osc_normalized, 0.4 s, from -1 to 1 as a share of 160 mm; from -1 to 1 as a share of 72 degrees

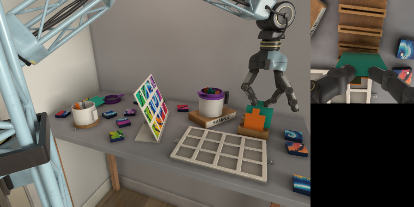R -13 -834 132, -4 5 -100, -80 -60 0, 17, tips 0 -22 176, 30 97 175, 0 19 178, -30 100 174. Base. Camera -460 -209 420, 84 -38 -39, -43 -90 -5

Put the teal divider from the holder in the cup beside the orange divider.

[0.015, 0.029, 0.623, -0.003, 0.000, 0.000, 0.97, 0.000, 0.000, 0.000, 0.000, 0.000, 0.000, 0.000, 0.000, 0.000, 0.000, -0.025, 0.014, 0.000, 0.000, 0.000]
